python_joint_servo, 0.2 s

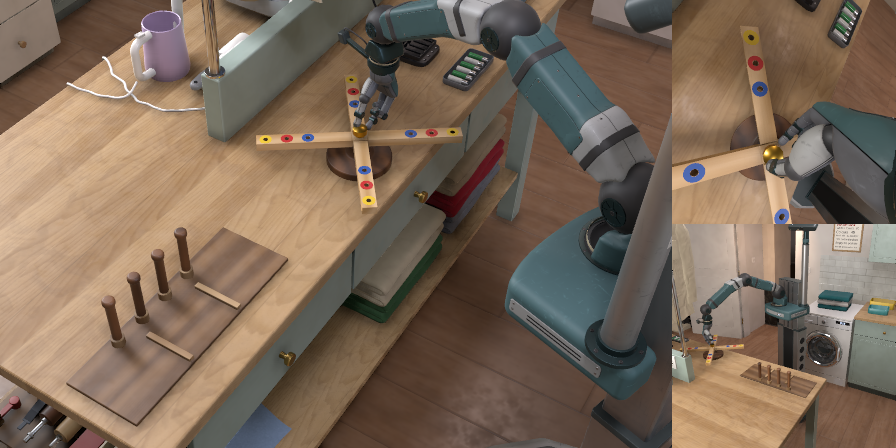R joints 4 59 63 58 83, 701 -13 98, -3 60 -80, 3 -80 -60, 16, tips 15 25 125, 15 68 126, 6 43 74. Torso joints 766. Camera -441 1053 1358, 53 -46 -71, -65 -76 1
arm.servo_j([0.076, 1.034, 1.102, 1.009, 1.457])
arm.gripper.move(0.016)
arm.move_thumb(0.015, 0.025, 0.125)
arm.move_index(0.015, 0.068, 0.126)
arm.move_middle(0.006, 0.043, 0.074)
torso.move(0.766)

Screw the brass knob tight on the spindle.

arm.servo_j([0.074, 1.124, 0.925, 1.096, 0.952])
arm.move_index(0.016, 0.068, 0.126)
arm.move_middle(0.006, 0.044, 0.074)
